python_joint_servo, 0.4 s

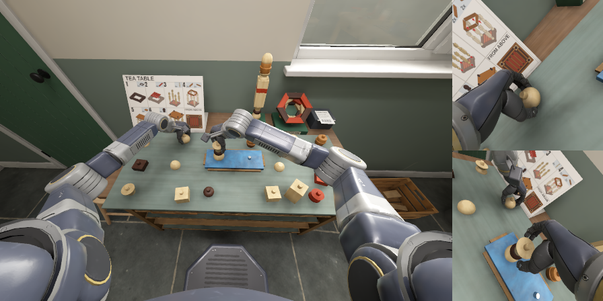R joints 15 67 -78 84 45 -67 38, 545 49 126, 0 3 -100, 87 50 1, 59, tips 15 10 124, 24 83 125, 7 83 125, -10 41 60, -21 39 54. L joints 40 64 -80 59 60 -48 5, 661 242 39, 0 0 -100, -97 25 0, 45, tips 15 -17 124, 24 -77 125, 6 -76 125, -10 -40 63, -21 -39 57. Torso joints 560. Base. Camera 110 3 635, 62 2 -78, 3 -100 0
right.servo_j([0.269, 1.168, -1.360, 1.467, 0.777, -1.167, 0.658])
right.gripper.move(0.059)
right.move_thumb(0.015, 0.010, 0.124)
right.move_index(0.024, 0.083, 0.125)
right.move_middle(0.007, 0.083, 0.125)
right.move_ring(-0.010, 0.041, 0.060)
right.move_little(-0.021, 0.039, 0.054)
left.servo_j([0.696, 1.116, -1.396, 1.038, 1.039, -0.835, 0.090])
left.gripper.move(0.045)
left.move_thumb(0.015, -0.017, 0.124)
left.move_index(0.024, -0.077, 0.125)
left.move_middle(0.006, -0.076, 0.125)
left.move_ring(-0.010, -0.040, 0.063)
left.move_little(-0.021, -0.039, 0.057)
torso.move(0.560)
base.move(0.000, 0.000, 0.000)

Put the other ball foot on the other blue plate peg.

right.servo_j([0.273, 1.200, -1.330, 1.488, 0.808, -1.209, 0.650])
right.gripper.move(0.068)
right.move_thumb(0.015, 0.005, 0.124)
right.move_index(0.024, 0.088, 0.125)
right.move_middle(0.007, 0.088, 0.125)
right.move_ring(-0.010, 0.041, 0.063)
right.move_little(-0.021, 0.040, 0.058)
left.servo_j([0.696, 1.119, -1.394, 1.044, 1.038, -0.840, 0.094])
left.gripper.move(0.030)
left.move_thumb(0.017, -0.043, 0.118)
left.move_index(0.023, -0.061, 0.123)
left.move_middle(0.006, -0.063, 0.121)
left.move_ring(-0.010, -0.040, 0.059)
left.move_little(-0.021, -0.039, 0.054)
